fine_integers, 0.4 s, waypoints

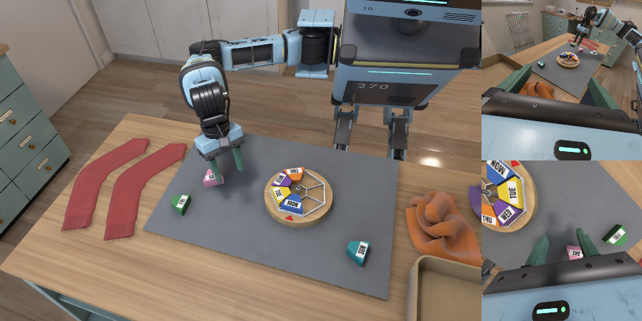R 546 -422 911, 20 17 -97, 70 -71 2, 55. L 408 189 1072, 40 -88 -24, -91 -39 -12, 110. Base. Camera 1101 -201 1600, -64 -21 -74, -21 97 -9
54554,-42161,91117,-28087,-11493,-3789,5487,40829,18875,107232,16865,-12384,14281,11000,0,0,0

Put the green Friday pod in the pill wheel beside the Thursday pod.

57341,-51072,90783,-30771,-2954,-5948,6095,40834,18882,107230,16869,-12385,14280,11000,-15,-7,-1
